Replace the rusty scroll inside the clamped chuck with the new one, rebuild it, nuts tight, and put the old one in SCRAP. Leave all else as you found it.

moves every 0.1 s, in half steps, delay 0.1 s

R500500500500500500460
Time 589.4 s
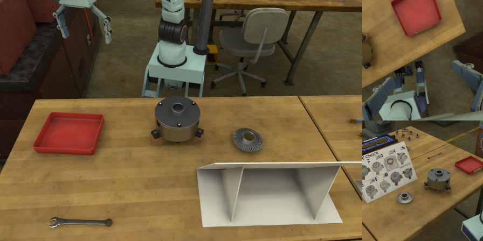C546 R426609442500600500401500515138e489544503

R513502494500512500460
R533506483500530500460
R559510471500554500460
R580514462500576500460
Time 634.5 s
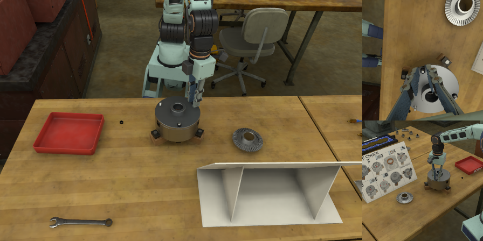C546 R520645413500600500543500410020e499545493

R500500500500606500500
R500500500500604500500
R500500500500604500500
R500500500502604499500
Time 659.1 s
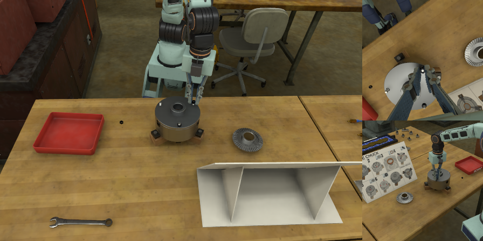C546 R520643412500600500598500479012e495546492

Re478504495
Re475504492
Re472504492
Re470504489
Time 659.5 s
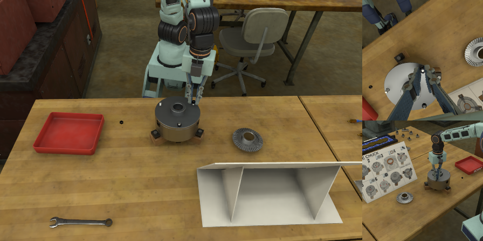C546 R520643412500600500598500479012e491546491

R500502500e466506487
Re463510487
Re457514484
Re452516480
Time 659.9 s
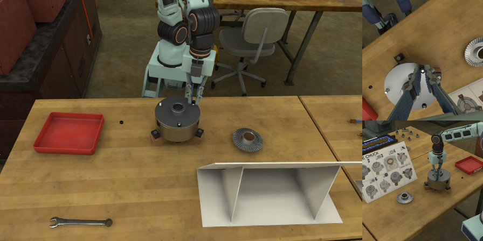C546 R520643412500600500598500479012e482548488

R498500501e448518476
Re446524473
Re446530470
Re443534467
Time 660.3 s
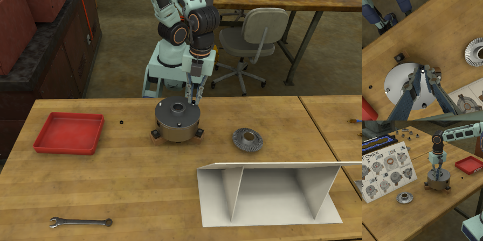C546 R520643412500600500598500479012e473552484

Re445538463
Re445544460
R500502500501500502500e433560449
Re443560451
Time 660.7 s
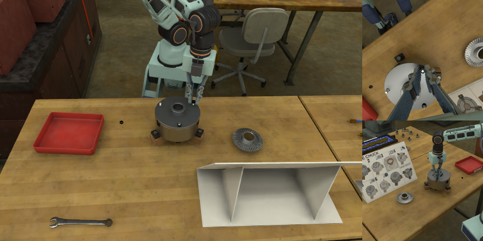C546 R520643412500600500598500479012e462559478

R500498503500502500500e457552458
R500478503500518500500e481522484
R502454506500538500500e512484514
R512442521500566500500e535454541
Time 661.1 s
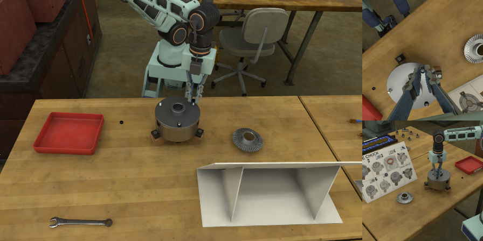C546 R520640413500600500595500470012e453569470

R522446536500592500500e549438561
R532468551500604500500
R537496560500606500500
R535524557502608499500
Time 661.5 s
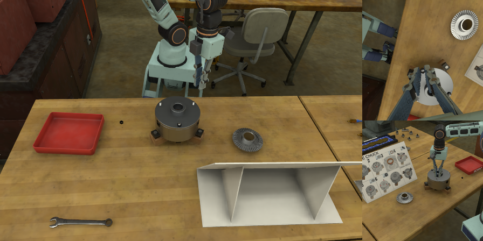C546 R525631421500600499555499416012e462557482

R531544550502606499500
R522560539502608499500
R516568528500606500500
R511574519500608500500e581480531
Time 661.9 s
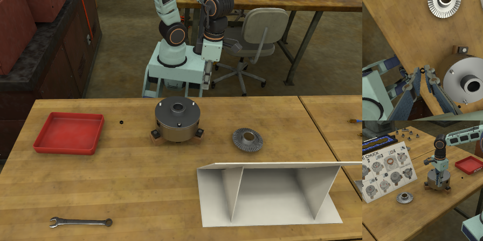C546 R531642431499600500478500403012e478547497

R509574514499608498500e566488513
R506574508499604498500e528500487
R504574505499600498500e500508463
R504574502499586498500
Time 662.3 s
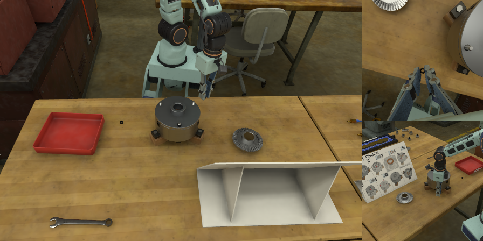C546 R533660434500600500411500455012e490545496

R503574500499566498500
R500560500500538500500
R500536500500514500500
R500516500
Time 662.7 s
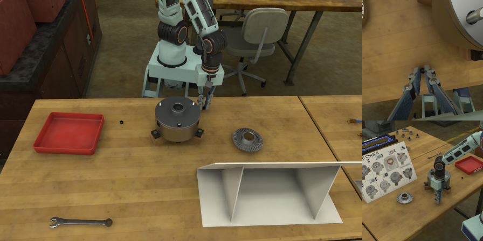C546 R533672434500600501401500485012e489547488

hold
hold
R500504500500500500512
R500500500
hold
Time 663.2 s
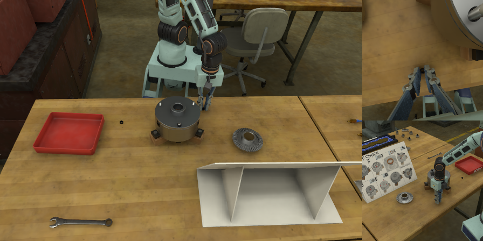C546 R533673434500600500401500486013e488548487

hold
hold
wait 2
R500476500500506500500
R499452498500518500500
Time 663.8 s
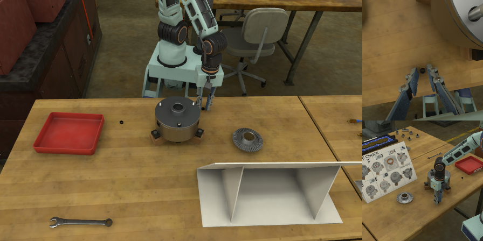C546 R533672435500600500401500487024e489547489

R498424494500544500500
R493408485500570500500
R486398470500586500500
R477402454500592500500
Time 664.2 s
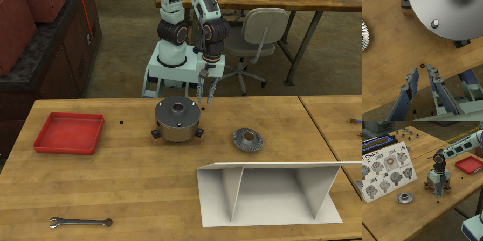C546 R532657433500600500402500517024e496544500

R467416436502594499500
R458430423502596499500
R451450411501594502500e445516426
R449468402501594502500e446524414
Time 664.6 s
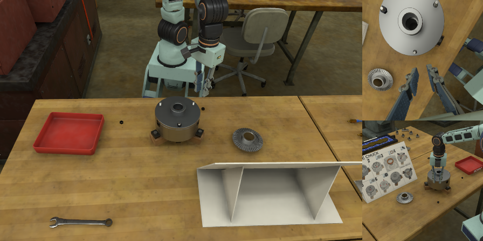C546 R526639420501600500436501577024e495544499

R448484398500596500500e458530413
R448496398498594501500e470534415
R450510403498588501500e478536421
R454522411498580501500
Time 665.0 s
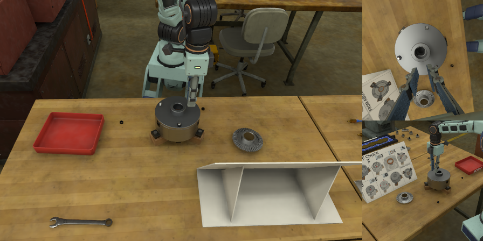C546 R513634396500600500509499600024e484552476

R468530440498552501500
R483532467498528501500
R493522488
hold
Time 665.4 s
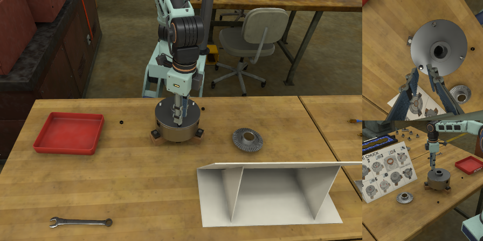C546 R508639386500600501541499591024e483557469

hold
hold
R500512500499504498500
R500524500499506498500
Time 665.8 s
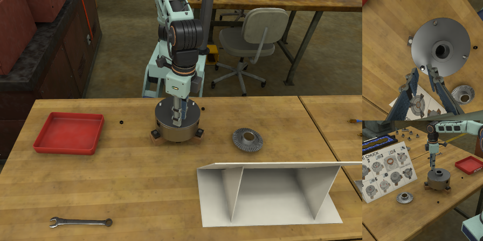C546 R507640385500600500542500591024e483557469

R500528500
R502524499
hold
R500504500
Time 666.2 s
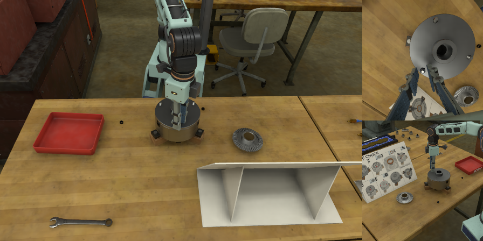C546 R507645385501600500544500590024e483557468

hold
hold
R500502500
R500500500500500500476
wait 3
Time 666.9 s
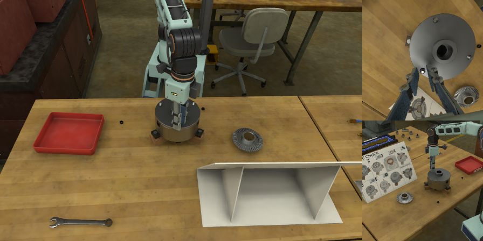C546 R507645385501600500544500590019e483557468

hold
hold
hold
hold
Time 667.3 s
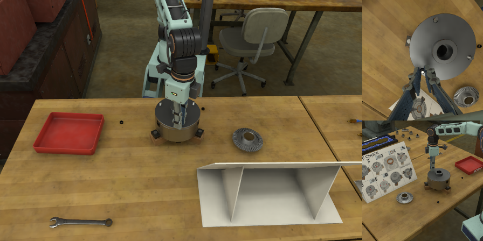C546 R507645385501600500544500590012e483557468

R500498500498454501500
R500498500498408501500e478508495
R500498500501390502500
R500498500500392500500
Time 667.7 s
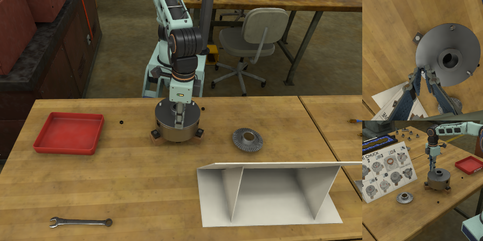C546 R507645385500600500492500600012e479559467

R500498500500390500500e469514492
R500498500500390500500
R500498500502390499500
R500500500501390502500e468518487
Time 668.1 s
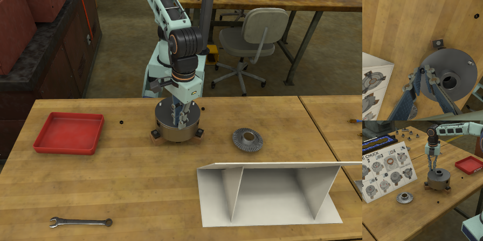C546 R507645385500600500421500561012e473561466

R498500501500388500500
R498500501502390499500
R498500501503390500500e470526486
R498500501501390502500
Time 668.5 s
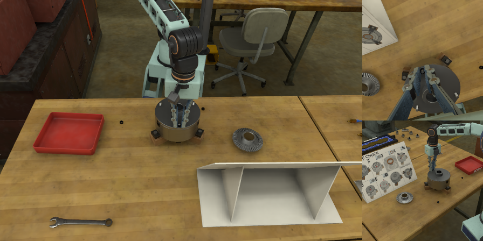C546 R507645385500600500401500483012e467566463

R498500501500388500500e469528485
R498500501500390500500
R498500501500390500500e472532482
R498500501501388502500
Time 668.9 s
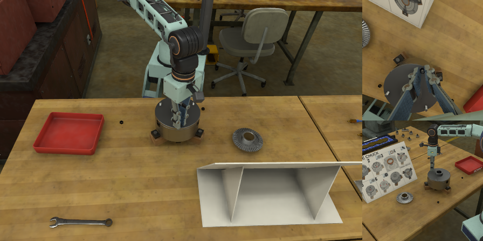C546 R507645385500600499437499422012e462570461

R498500501501388502500
R498500501502390499500e476534481
R498500501502390499500
R498500501500390500500e479536481
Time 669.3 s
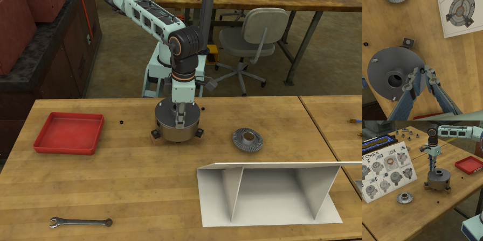C546 R507645385500600500526500404012e455579456

R498500501500390500500
R498500501500390500500
R500500503500390500500e487534482
R500500503500398500510
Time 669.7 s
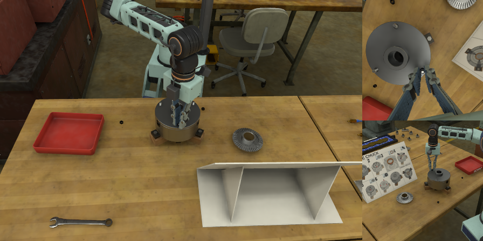C546 R507645385500600500589500454012e452586453

R498500501500434500508
R498500501501472502500
R503502500
hold
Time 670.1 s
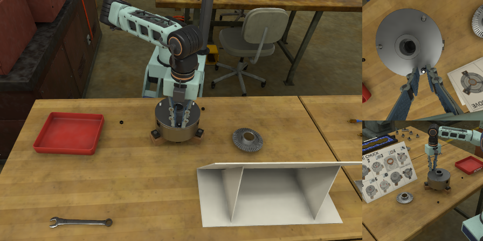C546 R507645385500600500599500483020e451588452

hold
hold
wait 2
R500500500500546500500e502490506
R500500500499592498500
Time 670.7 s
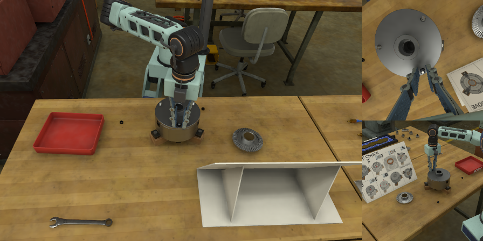C546 R507645385500600500598500479020e451588451

R500500500500608500500e510470515
R500500500500610500500
R502500499500610500500e516470516
R497498500500610500500
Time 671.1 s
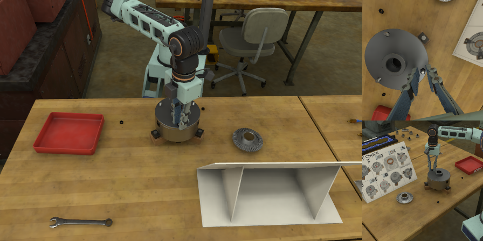C546 R508645385500600500553500415020e453582454

R499498498500608500500e517470517
R500500500500608500500
R500500500500608500500e521470516
R500498500500610500500
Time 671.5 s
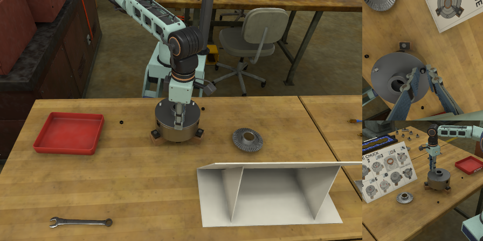C546 R507645385500600500464500407020e459574459

R500498500500608500500e524470516
R500500500498608501500
R500500500500608500500e526474515
R501498502499608498500
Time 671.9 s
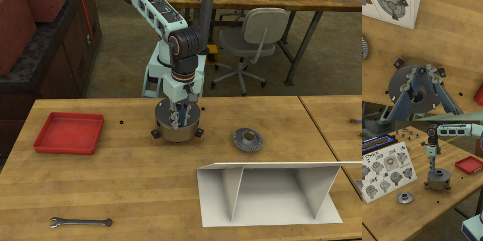C546 R507645385500600500407500462020e465568462

R500500500499610498500e527478514
R500500500500610500500
R500500500500608500500
R502498499500608500500e526482509
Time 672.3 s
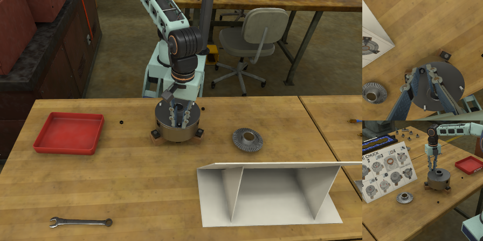C546 R507645385500600500406500533020e470564464

R500498500500608500500
R499500498500610500500
R501500502500610500500e526486509
R500500500500610500500
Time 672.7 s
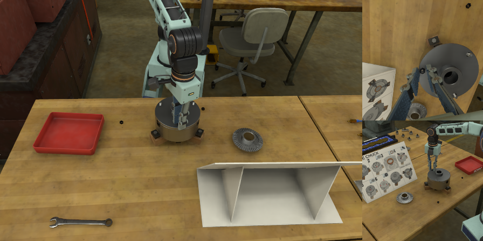C546 R507645385500600500460500592020e476560466

R500500500500608500500
R502498499498608501500e523490509
R500498500498610501500
R498500501500602500488
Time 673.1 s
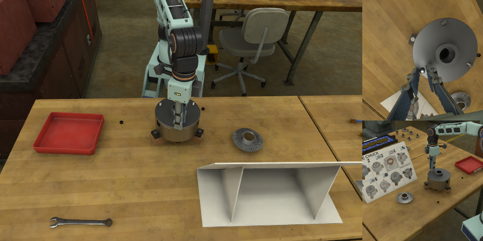C546 R507645385500600500539500592020e482558468

R500500500500560500500
R500500500500510500500
R500500500500456500500
R500500500500414500500e476506497
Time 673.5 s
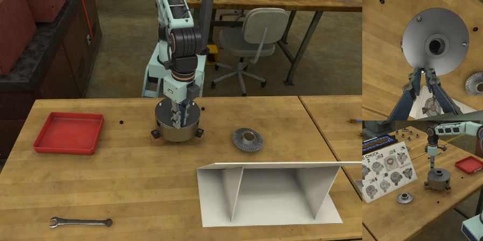C546 R507645385500600500559500580012e484557468

R500500500500394500495
R500500500500392500500
R500500500500392500500e474512493
R500500500500392500500
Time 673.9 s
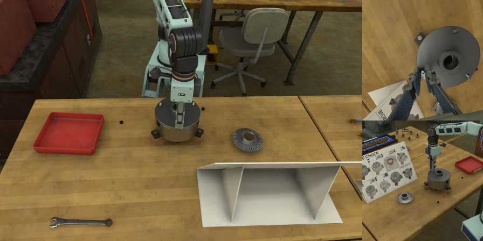C546 R507645385500600500493500600012e480558467

R500502500500392500500
R500502500500392500500e470516489
R500502500501390502500
R500502500503392500500
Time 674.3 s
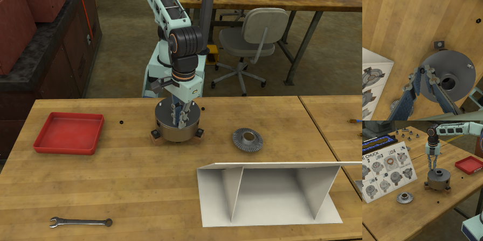C546 R507645385500600499417500555012e473562465

R498502501503392500500e467522486
R500502503500392500500
R500502503500392500500e466526487
R498502501503392500500
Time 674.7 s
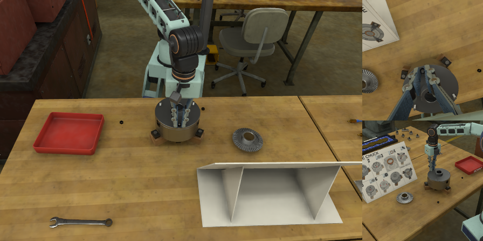C546 R507645385500600499402499478012e466566463

R498502501503392500500
R498502501502392499500e472528485
R498502501500392500500
R498502501500394500500e472532482
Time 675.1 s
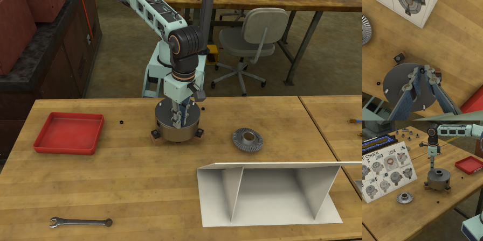C546 R507644385500600500441500419012e462571460

R498502501501392502500
R498502501501392502500
R498502501500392500500e477536482
R498502501502392499500
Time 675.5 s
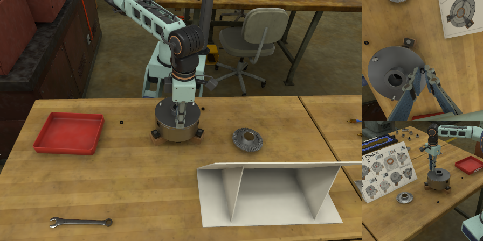C546 R507644385500600499528499404012e455579456

R498502501503392500500
R498502501501392502500e486534483
R498504501500392500500
R498504501500398500510
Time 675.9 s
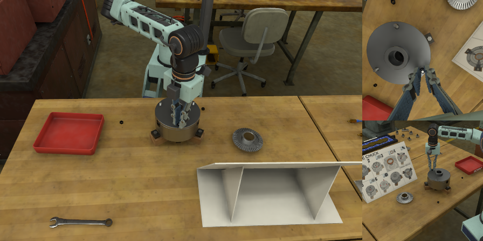C546 R507644385500600500584500446012e453584453

R498504501500436500508
R500502500500474500500e496512493
R503498500500494500500
R503500500
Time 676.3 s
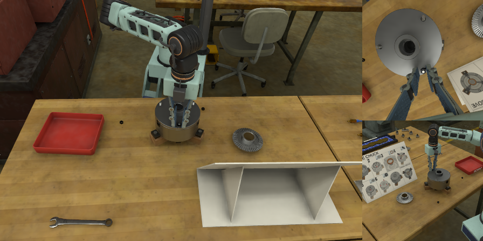C546 R507644385500600499599500483020e451589452

hold
hold
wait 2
R500500500500544500500
R500500500500586500500
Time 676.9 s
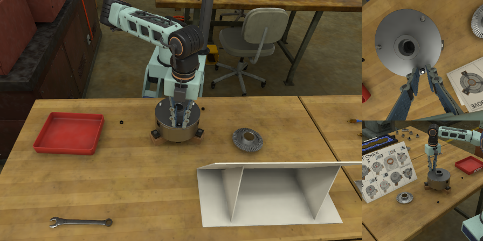C546 R507645385500600500596500471020e451588452

R500498500500602500500e510474512
R500500500500604500500
R500500500500602500500
R500498500500602500500e514470517
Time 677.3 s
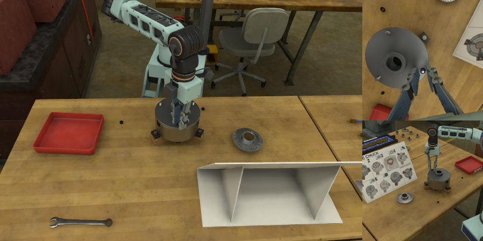C546 R507645385500600500556500417020e453583454

R500500500499602498500
R499500498500604500500e516472516
R500498500500604500500
R500500500500602500500
